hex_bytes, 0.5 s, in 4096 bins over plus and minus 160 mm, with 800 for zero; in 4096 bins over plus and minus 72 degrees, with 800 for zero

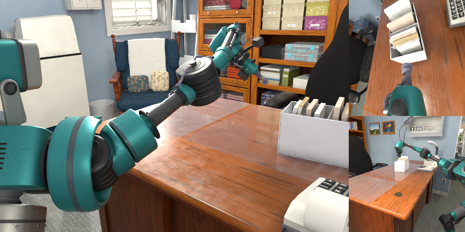R 281 214 898, 71 64 -28, -51 21 -83, 40. Camera 427, -1 33 94, 100 4 0

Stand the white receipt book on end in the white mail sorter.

8527CB72F84E707869000
